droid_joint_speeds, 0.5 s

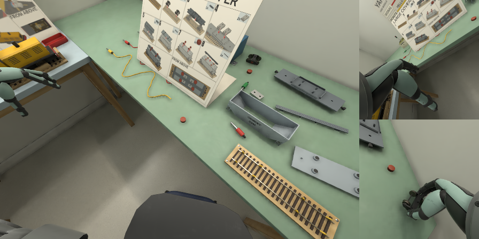R joints 21 66 32 81 94 -96 16, 507 -614 832, -1 0 -100, 100 -7 -1, 41, tips 13 13 104, 17 66 105, 3 66 106. L joints -13 72 64 127 127 -106 41, 374 434 943, 0 0 -100, -97 25 0, 81, tips 13 10 103, 18 -89 104, 3 -90 105. Torso joints 117. Base. Camera 227 15 1199, 47 14 -87, 18 -98 -6

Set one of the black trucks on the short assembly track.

[-0.02, 0.23, 0.09, 0.13, 0.70, -0.38, -0.13, 0.68, 0.000, 0.000, 0.000, 0.000, 0.000, 0.000, 0.000, 0.000, 0.000, 0.00, 0.00, 0.00, 0.00, 0.00, 0.00, 0.00, 0.00, 0.000, 0.000, 0.000, 0.000, 0.000, 0.000, 0.000, 0.000, 0.000, 0.000, 0.000, 0.000, 0.000]
